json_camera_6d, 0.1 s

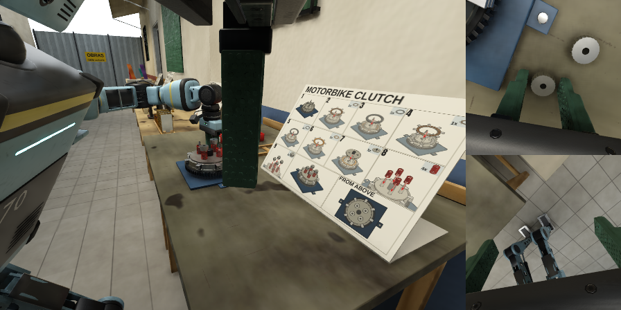R -4 29 76, -1 93 36, -14 36 -92, 110. L -80 -19 845, -2 93 36, -60 -30 74, 34. Base. Camera 307, 1 -93 -36
{"right": {"position": [-0.004, 0.029, 0.076], "rotation": [0.990, 0.062, -0.129, -0.143, 0.359, -0.922], "gripper": 0.110}, "left": {"position": [-0.080, -0.019, 0.845], "rotation": [-0.798, 0.202, -0.568, -0.602, -0.300, 0.740], "gripper": 0.034}, "base": [0.000, 0.000, 0.000]}

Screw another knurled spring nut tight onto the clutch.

{"right": {"position": [-0.005, 0.028, 0.076], "rotation": [0.990, 0.062, -0.129, -0.143, 0.359, -0.922], "gripper": 0.110}, "left": {"position": [-0.079, -0.019, 0.845], "rotation": [-0.798, 0.207, -0.566, -0.602, -0.306, 0.738], "gripper": 0.012}, "base": [0.000, 0.000, 0.000]}
